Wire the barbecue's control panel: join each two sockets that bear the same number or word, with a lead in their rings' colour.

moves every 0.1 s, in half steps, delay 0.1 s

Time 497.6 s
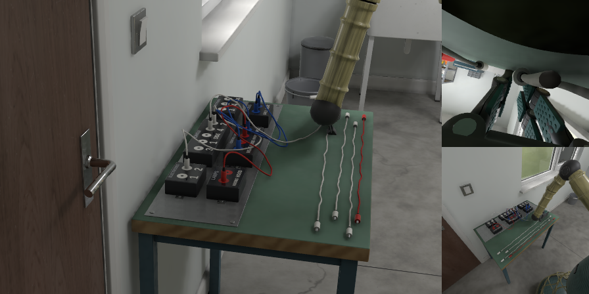C524 R594689770521530593402500522012e619558724

hold
hold
hold
R500482500
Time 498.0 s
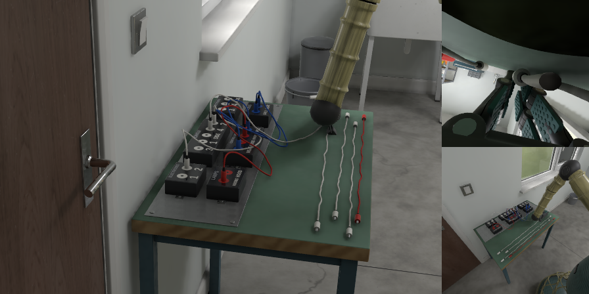C524 R594689770521530593402500522012e619558724

R500458500498500502500e527466504
R496426499497504506500e548440512
R488402498493508511500e565426515
R465392497488516518500e576424524
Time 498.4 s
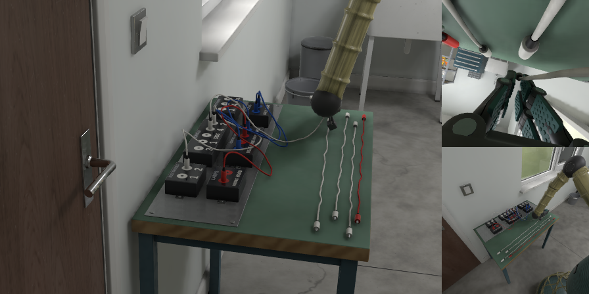C524 R593678770522533592403497524012e629546726

R443394496481524527500e575438534
R423408496478530533500e560460540
R415426495477530537500e540482539
R410450494477530537500e521502537
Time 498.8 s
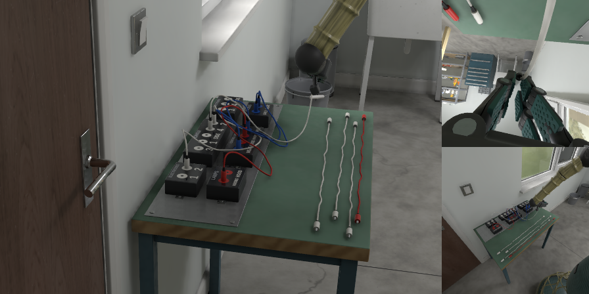C524 R579657769529551581412482543012e642536735

R410468494477530537500e507516537
R411482496477532539500e497524537
R411492496475532540500e493528537
R412496494475530540500e491532536
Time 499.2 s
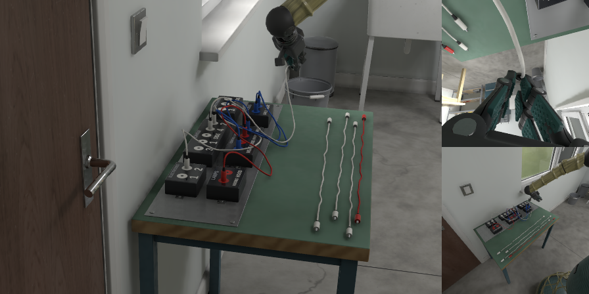C524 R560650768529573562432469567012e642541742

R416496493477530539500e492532533
R419498495477530539500e492530533
R419500495475530540500e494530533
R422500492475532540500e496528533
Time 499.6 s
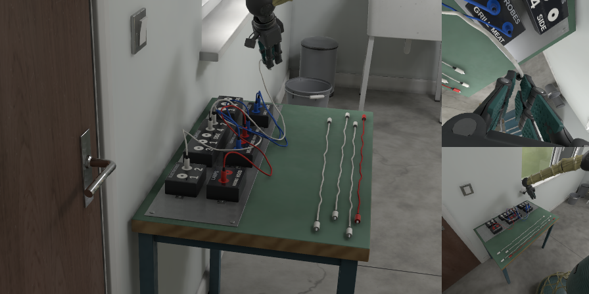C524 R541649767517589542459468585012e640548749

R427502494475532540500e498528533
R428502494475530540500e504524532
R434508493475530540500e507524533
R442516492477532539500e511522535
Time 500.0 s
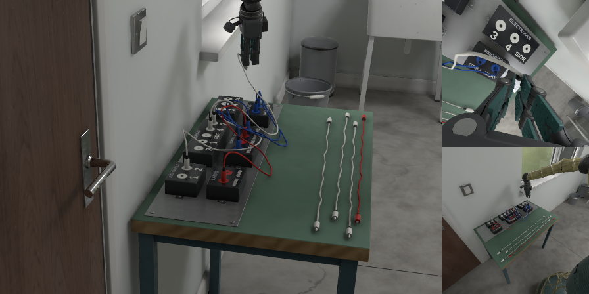C524 R525649765498597522489478597012e640553756

R453528494477532539500
R473550496479528535500
R492570497482522529500
R500582498489514520500
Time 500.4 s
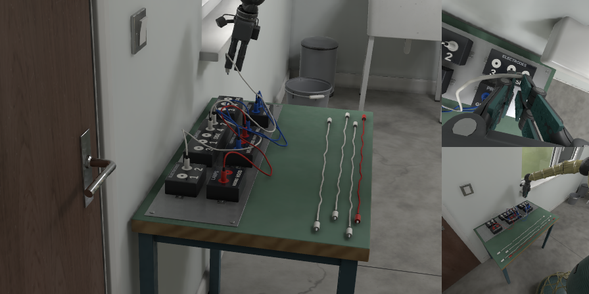C524 R517656765476597509515494599012e643557763

R502582498495506509500
R504568497e487526510
R502544498500500502500e491520507
R502522498
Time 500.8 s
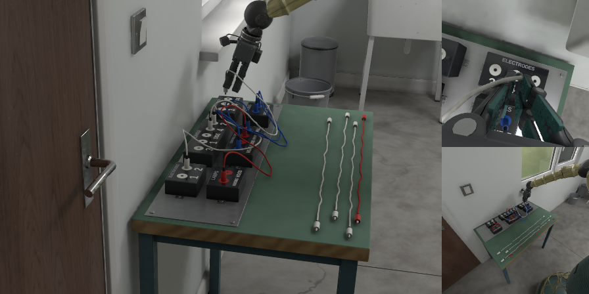C524 R516672764470595507520499598012e641562765

R504506497500500500500
R502498498
hold
R500500500
